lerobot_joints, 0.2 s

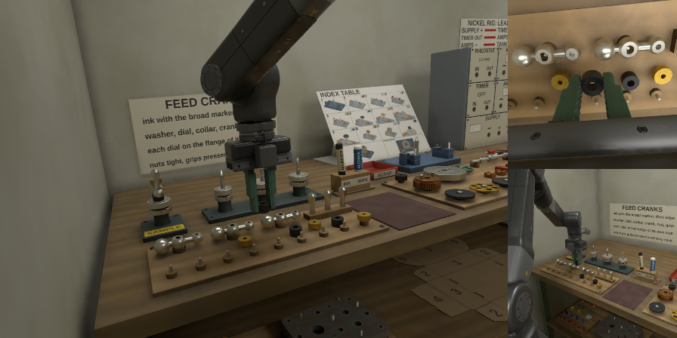R joints -32 42 81 0 57 30, 542 222 933, 0 0 -100, 3 -100 0, 23. Torso joints 466. Camera 19 415 1129, 92 -32 -22, -35 -93 -8
{"j1.pos": -31.7, "j2.pos": 42.5, "j3.pos": 81.0, "j4.pos": 0.0, "j5.pos": 56.7, "j6.pos": 30.3, "grip.pos": 21, "t1.pos": 466.1}

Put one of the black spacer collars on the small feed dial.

{"j1.pos": -30.2, "j2.pos": 45.0, "j3.pos": 72.0, "j4.pos": -0.1, "j5.pos": 63.3, "j6.pos": 28.8, "grip.pos": 13, "t1.pos": 466.1}
